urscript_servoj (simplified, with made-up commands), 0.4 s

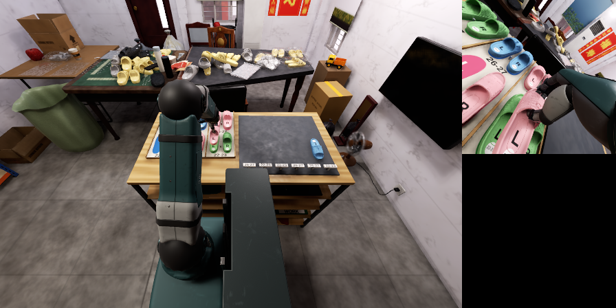R joints 93 35 100 4 -6, 36 -627 112, -6 -7 -100, 2 -100 6, 32, tips 15 23 123, 21 70 125, 4 71 125. Torso joints 599. Base. Head -90 50. Camera -60 96 746, 0 -64 -77, -100 0 0
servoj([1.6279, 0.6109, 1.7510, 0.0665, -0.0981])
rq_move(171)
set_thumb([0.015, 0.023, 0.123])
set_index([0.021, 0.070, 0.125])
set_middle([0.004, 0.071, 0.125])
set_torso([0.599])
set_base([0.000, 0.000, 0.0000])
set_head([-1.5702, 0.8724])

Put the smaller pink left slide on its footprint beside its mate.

servoj([1.6294, 0.6108, 1.7507, 0.0672, -0.0988])
rq_move(210)
set_thumb([0.016, 0.031, 0.122])
set_index([0.021, 0.063, 0.124])
set_middle([0.004, 0.067, 0.124])
set_base([0.109, 0.000, -0.0066])
